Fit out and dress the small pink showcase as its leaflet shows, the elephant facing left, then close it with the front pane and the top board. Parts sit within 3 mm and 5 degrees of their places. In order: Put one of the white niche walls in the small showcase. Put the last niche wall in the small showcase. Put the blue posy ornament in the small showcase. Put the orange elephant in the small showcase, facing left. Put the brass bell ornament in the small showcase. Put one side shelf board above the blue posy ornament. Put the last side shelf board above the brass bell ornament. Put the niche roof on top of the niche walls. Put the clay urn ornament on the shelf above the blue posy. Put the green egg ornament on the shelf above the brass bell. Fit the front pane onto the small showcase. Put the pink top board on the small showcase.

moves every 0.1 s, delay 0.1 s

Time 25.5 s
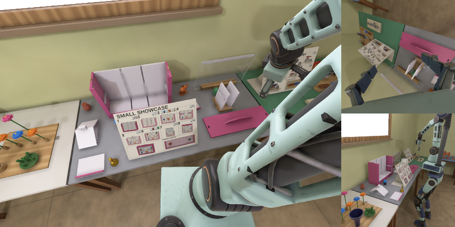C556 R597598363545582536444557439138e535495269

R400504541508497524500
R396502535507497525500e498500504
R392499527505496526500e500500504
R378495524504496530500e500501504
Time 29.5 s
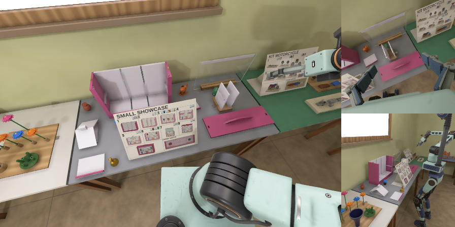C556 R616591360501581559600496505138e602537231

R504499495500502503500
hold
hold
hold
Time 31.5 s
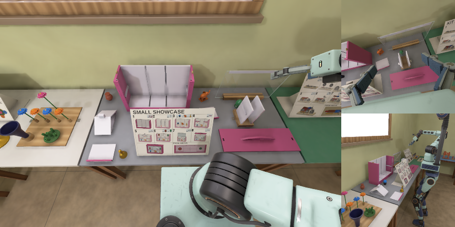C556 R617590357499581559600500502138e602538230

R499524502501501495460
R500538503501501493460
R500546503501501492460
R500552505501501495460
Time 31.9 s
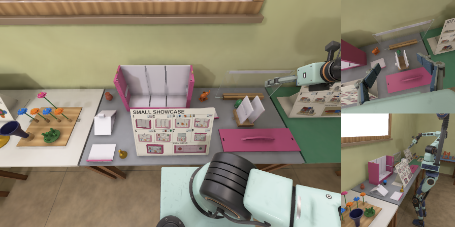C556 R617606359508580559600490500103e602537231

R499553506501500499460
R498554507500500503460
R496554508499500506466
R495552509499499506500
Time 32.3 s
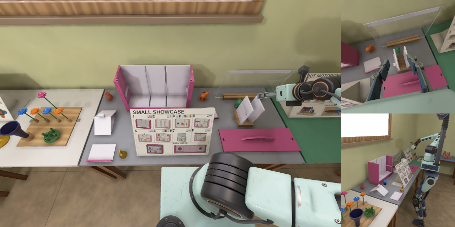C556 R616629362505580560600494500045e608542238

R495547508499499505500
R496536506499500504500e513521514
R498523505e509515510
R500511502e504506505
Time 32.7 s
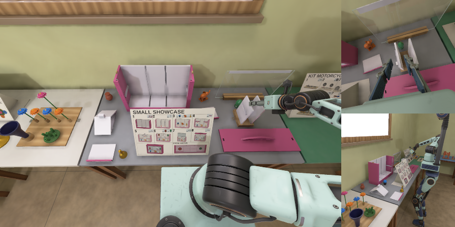C556 R614644365499581559600500501040e613550243

Re501502502
R500500500
hold
hold
R500507502
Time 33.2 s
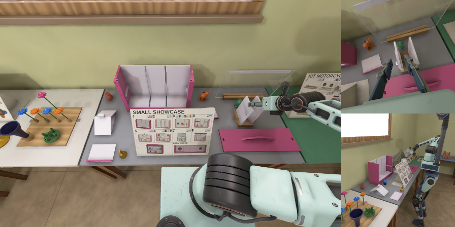C556 R614646365500581559600500501040e614552245

R499514504
R499518506
R500518506
R500517506
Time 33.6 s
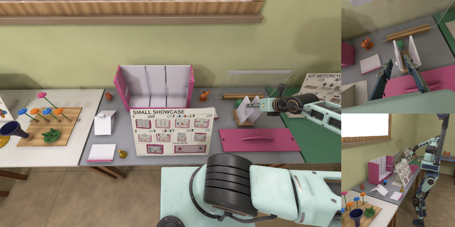C556 R614651367500581559600500501040e615554248

R500515505
R500513504
R500510504
R500506502
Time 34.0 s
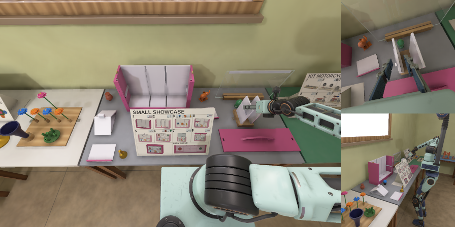C556 R614658369499581559600500501040e617557252

hold
hold
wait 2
R500500500500500500460
hold
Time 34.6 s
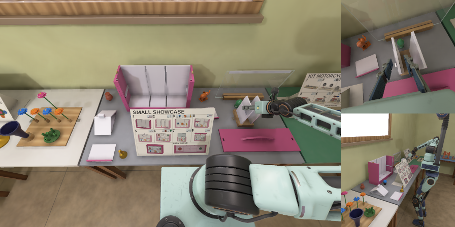C556 R614660370500581559600500501040e618558253

hold
hold
hold
hold
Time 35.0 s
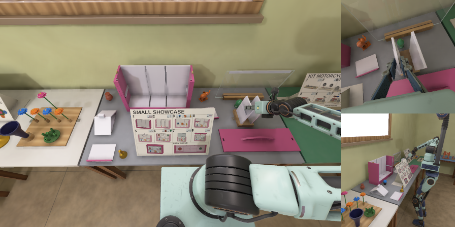C556 R614660370500581559600500501009e618558253

hold
hold
R500496500
R500490500
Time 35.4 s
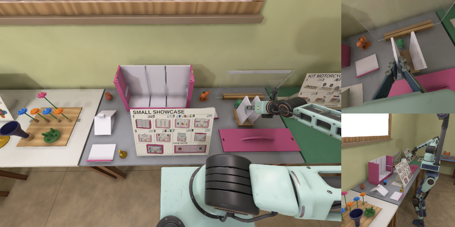C556 R614660370500581559600500501007e618558253

R500484500
R500480500
R501480500
R500483500
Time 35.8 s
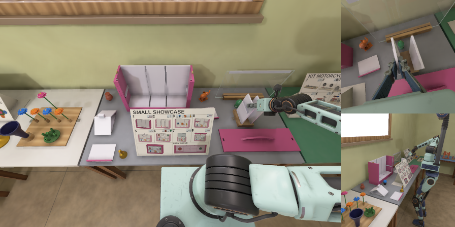C556 R614654370500581559600500501007e616554252

R500489500
hold
hold
R500500500
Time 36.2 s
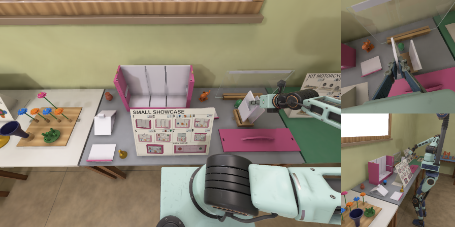C556 R614648370500581559600500501007e615551250

hold
R497494501
R492485503e497493499
R485474505
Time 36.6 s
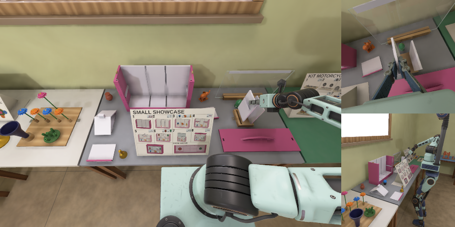C556 R613647370500581559600500501007e614551250

R479464506
R474459508500499500500
R470457509
R469457510501499500500e487479503
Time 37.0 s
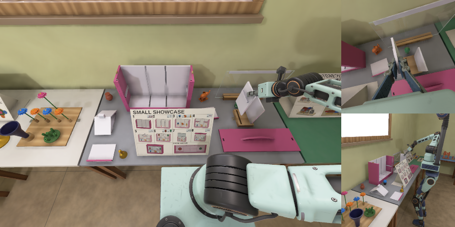C556 R603631373500581558600499502007e610541251

R468457511e487481503
R467459511500499500500e487481506
R465460512500498501500e486481508
R464461513e486481509
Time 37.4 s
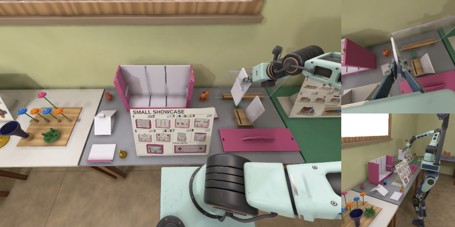C556 R589612378499581559600499503007e604531253

R463463513501498500500e486483511
R461465514e486483513
R459466514501498500500e485484516
R458469515
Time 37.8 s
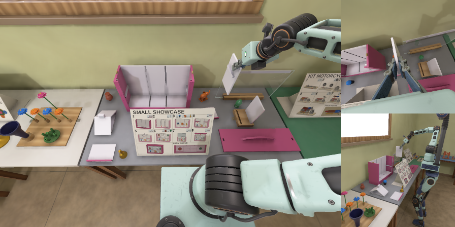C556 R572596383498581559600499505007e597523258

R456472515500498500500
R454475515500498500500
R452479514501497500500
R451483513
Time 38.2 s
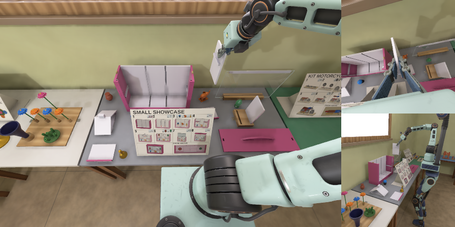C556 R552585390497581558600498508007e589516267

R450486513501498501500
R448492511500497501500
R448497509500497500500
R447503506501497500500
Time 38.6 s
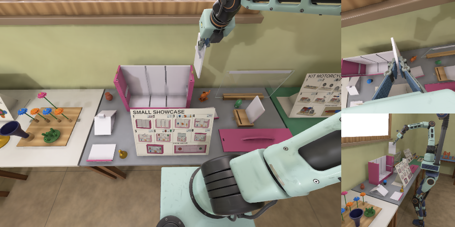C556 R529580395494581558599499512007e579510277

R447510503501497500500
R449517500500497501500
R453522497500497501500
R456528493
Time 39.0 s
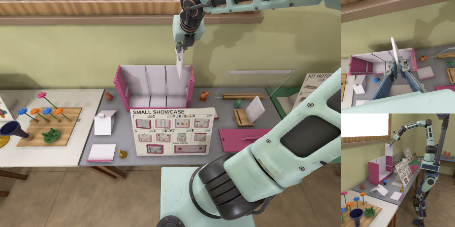C556 R506586396492581558599499516007e566506287

R458533490500498500500
R461536489500497500500
R465539489500497501500
R467542489
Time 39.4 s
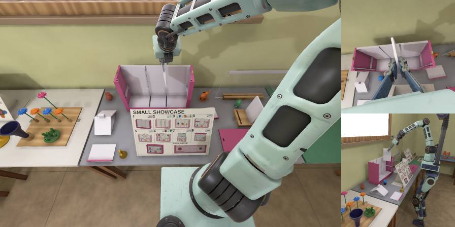C556 R489600392490581558598499519007e553505295

R469544490499498500500
R471546492499497500500
R474548496e486523539
R476549500500498501500e488529542
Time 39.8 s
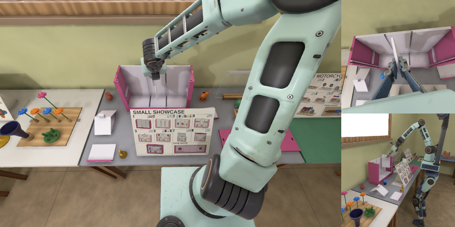C556 R475620388488581557598499522007e544509308

R479550505500498501500e488534543
R483548513500498500500
R489542521500498500500
R493533523
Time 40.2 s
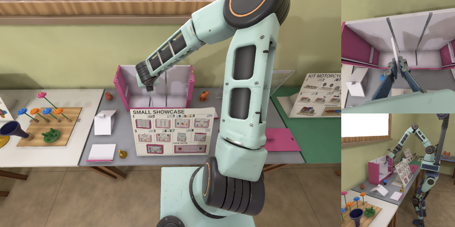C556 R466640392486581557597500524007e538523326

R498522520500498500500
R501512513
hold
hold
